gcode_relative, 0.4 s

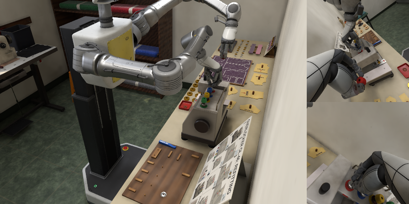R 563 98 271, 0 0 -100, 100 1 0, 2, tips 17 43 135, 26 60 136, 7 62 135, -11 47 60. L 566 321 328, 0 0 -100, -13 99 0, 14, tips 16 -34 134, 26 -64 135, 7 -64 135, -11 -46 60. Base. Camera 804 -996 894, -38 74 -55, 90 44 -4

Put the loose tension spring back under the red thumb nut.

T1 G91 G1 X-0.1 Y-0.1 Z-1.0 A0.0 B0.0 C0.0 S0.0
T1 M100 (middle) -0.4 -0.9 -0.1
T2 G91 G1 X0.0 Y0.0 Z0.0 A0.0 B0.0 C0.0 S0.0
